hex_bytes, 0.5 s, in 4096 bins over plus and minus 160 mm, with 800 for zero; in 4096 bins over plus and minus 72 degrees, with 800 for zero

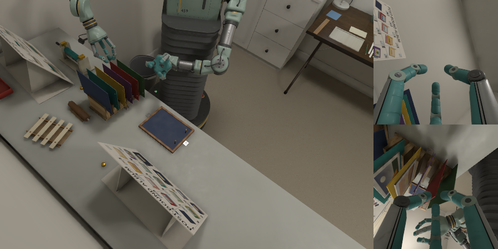R -279 797 898, 45 81 -36, 61 1 79, 22, tips 0 -18 147, 17 10 147, -17 10 147. L -41 717 781, -16 -57 -81, 57 -72 39, 40, tips 0 28 147, 24 -14 147, -24 -14 147. Base. Camera 968, 10 82 56, 99 -12 0

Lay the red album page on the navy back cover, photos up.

7FD7FA8AA800800800F7E8008638007AC7CD8028547CD802800800800800800800B8B800800800800800800800800800800800800
